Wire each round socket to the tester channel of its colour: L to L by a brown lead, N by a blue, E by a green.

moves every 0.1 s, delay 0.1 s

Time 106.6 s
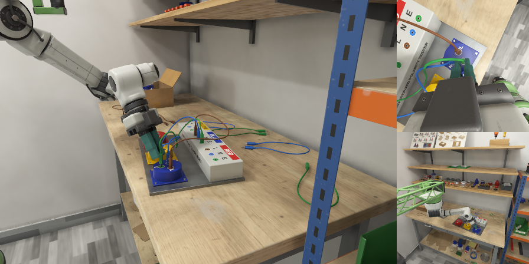C519 R473577420540587471443499418011e411543509

hold
R500507500
R500512500
R500512500
R500512500
hold
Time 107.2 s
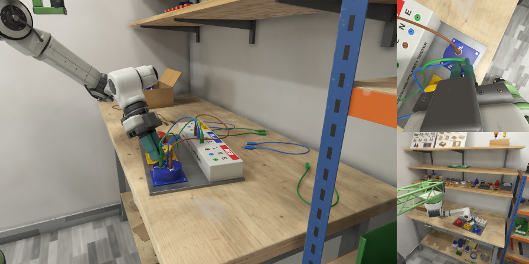C519 R472579420542586470443499418011e410544509

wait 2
R500511500
R500512500
hold
R500511499
hold
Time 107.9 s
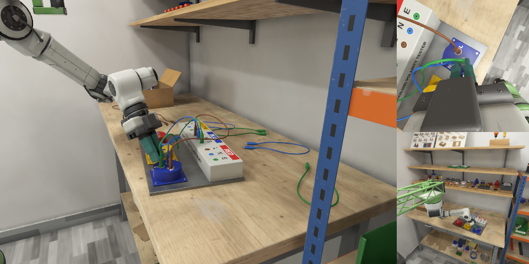C519 R472580420542586470443499418011e409544509

hold
R500510499
R500512499e502500498
Re502500498
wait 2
R500505500
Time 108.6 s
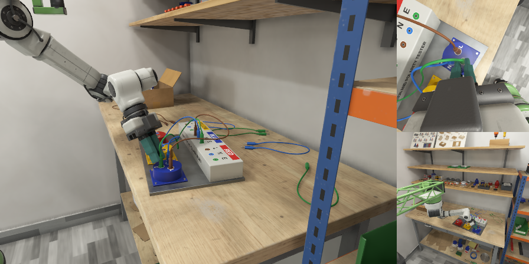C519 R472580420542586470443500418011e409544510

R500499500
R500497499
hold
hold
R500497499500500499510
